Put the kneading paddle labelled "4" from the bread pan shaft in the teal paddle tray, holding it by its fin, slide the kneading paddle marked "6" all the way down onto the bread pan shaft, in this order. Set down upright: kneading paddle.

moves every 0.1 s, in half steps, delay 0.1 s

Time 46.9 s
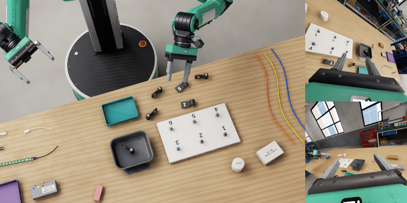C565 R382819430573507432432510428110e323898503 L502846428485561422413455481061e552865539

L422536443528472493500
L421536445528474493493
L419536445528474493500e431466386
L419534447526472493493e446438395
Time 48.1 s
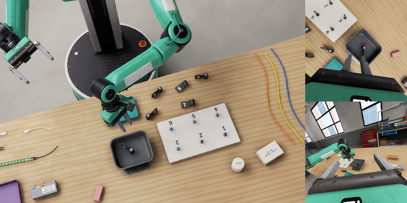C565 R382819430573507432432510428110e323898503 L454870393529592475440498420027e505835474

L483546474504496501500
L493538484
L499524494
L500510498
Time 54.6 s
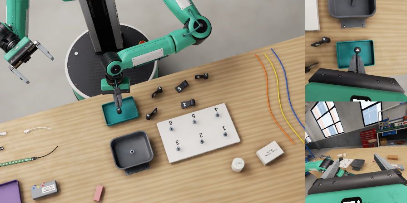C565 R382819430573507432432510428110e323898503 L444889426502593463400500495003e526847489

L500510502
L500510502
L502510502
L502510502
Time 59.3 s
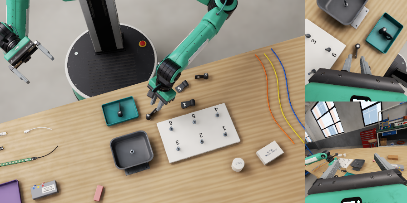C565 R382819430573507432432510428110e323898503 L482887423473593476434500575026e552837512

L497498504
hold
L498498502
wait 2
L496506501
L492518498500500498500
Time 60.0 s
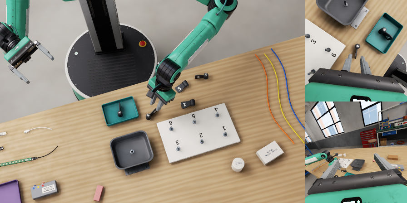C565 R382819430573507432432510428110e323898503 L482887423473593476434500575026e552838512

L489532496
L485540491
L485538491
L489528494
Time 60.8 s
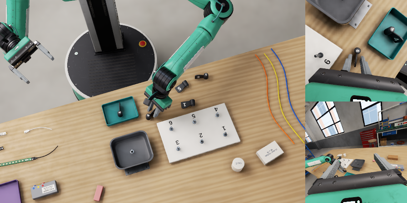C565 R382819430573507432432510428110e323898503 L478898421474594476434500575026e548842509

L500498502
L500498502500500500488
hold
hold
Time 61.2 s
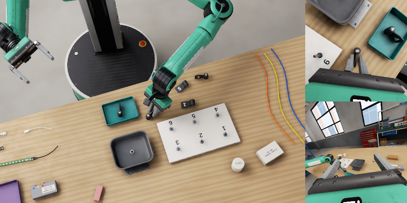C565 R382819430573507432432510428110e323898503 L478898421474594476434500575014e548843509

hold
L500498502500500500486
hold
hold
hold
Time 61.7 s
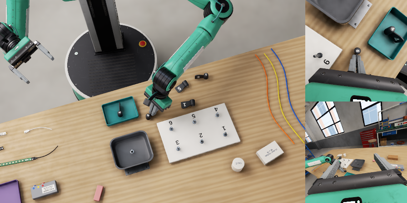C565 R382819430573507432432510428110e323898503 L478898421474594477434500575003e548843509

hold
L498488502
L498476500
L498456498500492500500
L496442497500480500500
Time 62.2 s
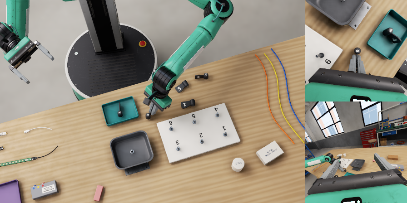C565 R382819430573507432432510428110e323898503 L478895420474594476433500575003e548842509

L495434493500466500500e499472485
L496438491500458500500
L495454493500464500500
L497470495500476500500
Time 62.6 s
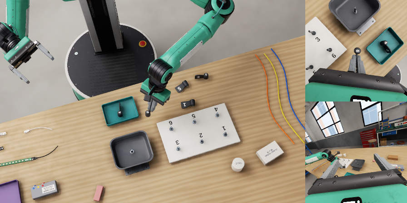C565 R382819430573507432432510428110e323898504 L478883419480594471417500556003e548837507

L498484498
hold
hold
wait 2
L495496495500490500500
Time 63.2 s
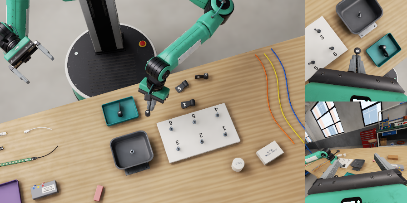C565 R382819430573507432432510428110e323898503 L477881418482594470413500550003e548836506

L487492483502476498500
L476488465502458498500
L467484451504440499500
L459482441505426497500
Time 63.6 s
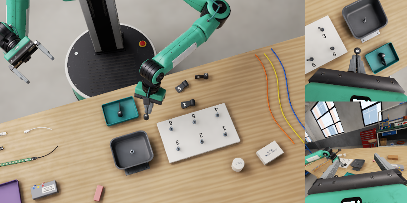C565 R382819430573507432432510428110e323898504 L474879413489594468404499530003e544836501

L456482436505420497500
L452486433502418498500
L454488434500416500500
L454494436498416500500
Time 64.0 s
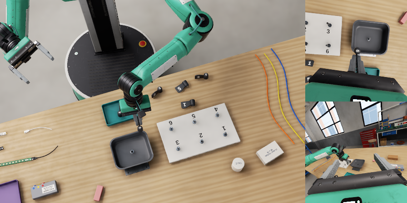C565 R382819430573507432432510428110e323898503 L465877399508595471404500473003e526834485

L455498438498418500500
L456504444498422498500
L463512452498430498500
L474528466498456500500
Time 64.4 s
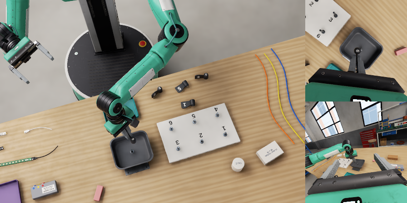C565 R382819430573507432432510428110e323898503 L456877386523595480435500424003e502832473

L486542481500482500500
L496540491500496500500
L498526498
L502512500
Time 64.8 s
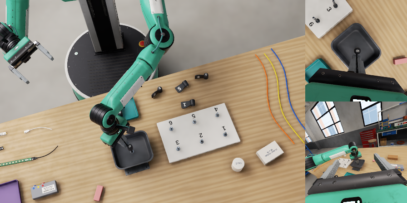C565 R382819430573507432432510428110e322898503 L453885381526595484446501416003e488833470

hold
hold
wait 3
L503498505
L505498505
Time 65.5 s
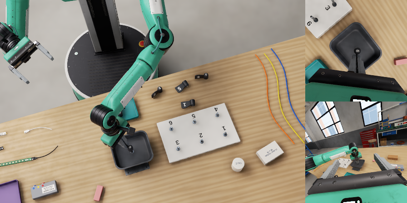C565 R381819430573507432432510428110e322898504 L453886381526595484446500416003e488834470

hold
hold
hold
hold
L500502502
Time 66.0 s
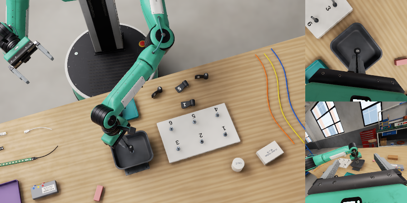C565 R382819430573507432432510428110e322898504 L453886381526595484446500416003e489834470

L500506502498500502500
L502508502
L504506503
L502506502
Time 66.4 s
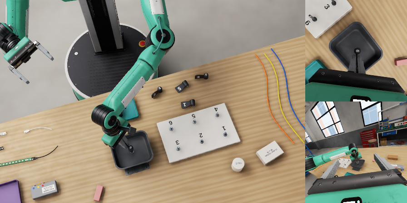C565 R382819430573507432432510428110e322898504 L453887381526595483446499416003e489835470

hold
L499502504
L501502504
L502502502
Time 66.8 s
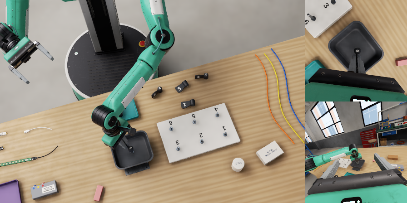C565 R381819430573507432432510428110e322898504 L453889381526595483446499416003e489835470

L502502502
hold
L501502504
hold
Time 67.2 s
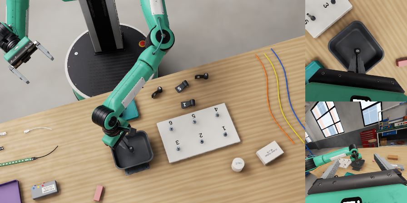C565 R382819430573507432432510428110e322898504 L453889381526595482446499416003e489836470

L500504502
L500504502
L499506504
L499504504
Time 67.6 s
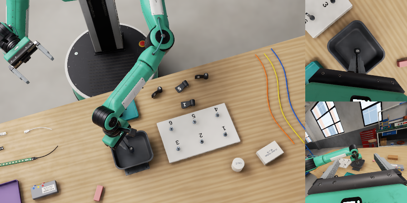C565 R382819430573507432432510428110e322898504 L453890381526595483446500416003e489836470

L499506504
L499506504
L499510504
L499510504
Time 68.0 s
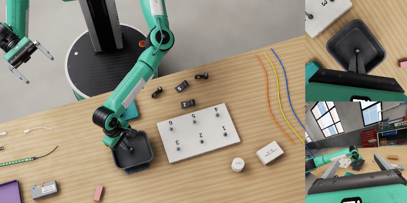C565 R382819430573507432432510428110e322898504 L453892381526595482446499416003e489837471

L499510504
L500508502
L500508502
L500506502
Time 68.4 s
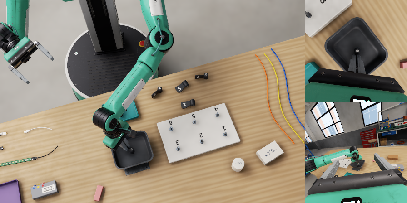C565 R382819430573507432432510428110e322898504 L453894381526595483446500416003e488838471

L500504502
hold
hold
L502498502500500500500
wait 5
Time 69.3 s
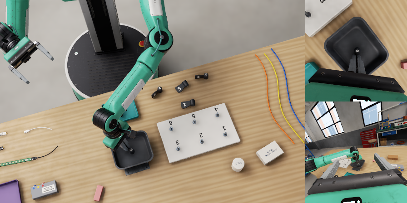C565 R381819430573507432432510428110e322898504 L453894381526595483446500416003e488838471

hold
hold
L502498502500500500523
hold
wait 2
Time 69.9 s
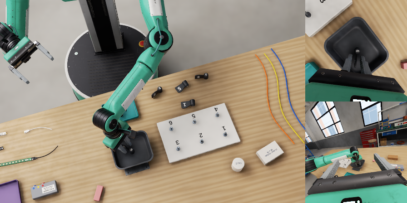C565 R382819430573507432432510428110e322898503 L453894381526595483446500416026e487838471

L499496504
L497488505
L495476507500500502500
L489454512
L486436518
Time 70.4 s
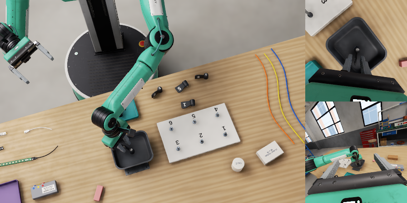C565 R381819430573507432432510428110e322898503 L452891382526595483446500416026e488837471

L487424524500500498500
L491424533498500498500
L499424545497500495500
L508430553497500493500
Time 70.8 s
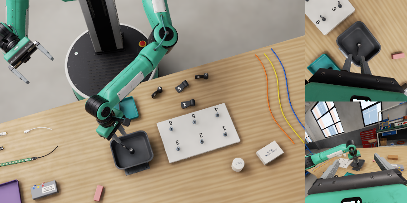C565 R381819430573507432432510428110e322898504 L450876387527595482446499416026e492832470

L509448545
L506466530499498496500
L503484515500498498500
hold
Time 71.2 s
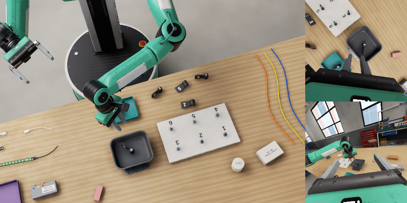C565 R382819430573507432432510428110e322898504 L451867395530593480446500416026e499829471

hold
hold
hold
hold
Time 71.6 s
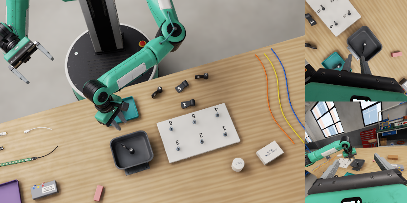C565 R382819430573507432432510428110e322898503 L451867395530593481446500416026e499829471

hold
hold
hold
hold
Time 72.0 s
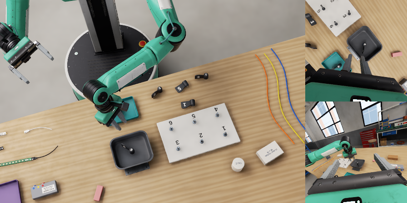C565 R382819430573507432432510428110e322898504 L451867395530593481446500416026e499829471

hold
hold
hold
hold
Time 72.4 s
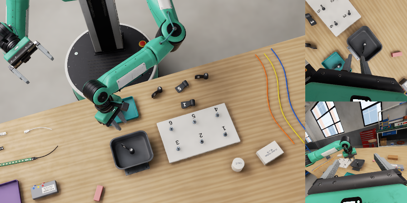C565 R382819430573507432432510428110e322898504 L451867395530593481446500416026e499829471

done
